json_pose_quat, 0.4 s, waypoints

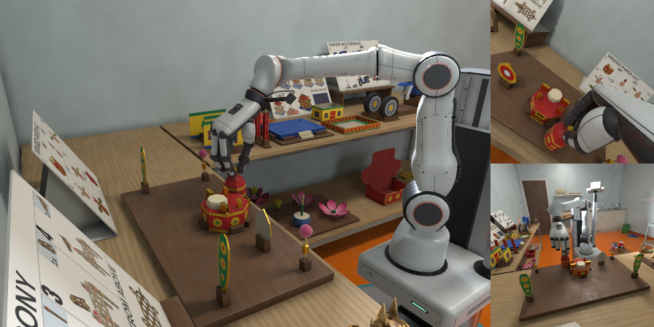R 472 -338 132, 0 0 -100, 100 -5 0, 8, tips 21 50 177, 34 79 178, 9 80 179, -14 57 92, -30 55 83. Base. Camera 985 511 542, -50 -78 -37, -84 54 0
{"arm": {"position": [0.472, -0.338, 0.132], "rotation": [0.001, -0.726, -0.688, 0.002], "gripper": 0.008, "thumb": [0.021, 0.050, 0.177], "index": [0.034, 0.079, 0.178], "middle": [0.009, 0.080, 0.179], "ring": [-0.014, 0.057, 0.092], "little": [-0.030, 0.055, 0.083]}, "base": [0.000, 0.000, 0.000]}

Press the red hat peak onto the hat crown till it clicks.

{"arm": {"position": [0.472, -0.339, 0.139], "gripper": 0.000, "thumb": [0.022, 0.057, 0.175], "index": [0.033, 0.075, 0.177], "middle": [0.009, 0.075, 0.176], "ring": [-0.014, 0.057, 0.086], "little": [-0.029, 0.057, 0.077]}}
